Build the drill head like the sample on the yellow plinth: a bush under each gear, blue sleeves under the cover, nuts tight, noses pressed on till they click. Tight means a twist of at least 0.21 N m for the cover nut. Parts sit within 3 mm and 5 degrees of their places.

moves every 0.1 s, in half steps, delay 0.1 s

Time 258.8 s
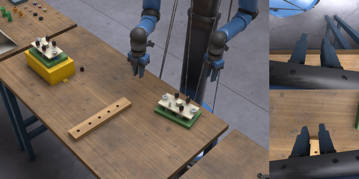C543 R506775571500600500585500447022e524736645 L597782573500600500554500416031e646725636

R405514554
R405514554
R404514552
R404514552
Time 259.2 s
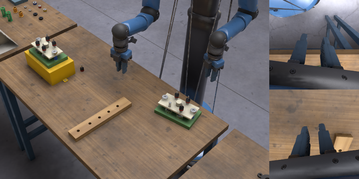C543 R485778583501600500585499447022e524737650 L597782573500600500554500416031e646725636

R403514554
R404514552
R404512552
R403512554
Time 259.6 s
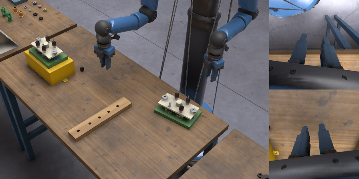C543 R464781595501600500585499447022e521737650 L597782573500600500554500416031e646725636

R403514554
R406514552
R408516550
R415518545
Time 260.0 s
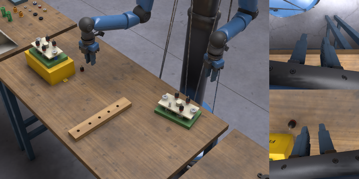C543 R444784606500600500585499447022e513736648 L597782573500600500554500416031e646725636

R438520533
R462520520
R483512508
hold
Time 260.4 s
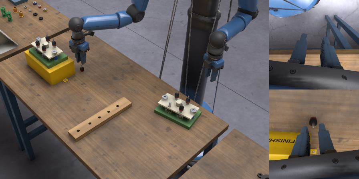C543 R432789613500600500585500447022e505734647 L597782573500600500554500416031e646725636

hold
hold
hold
R498518500
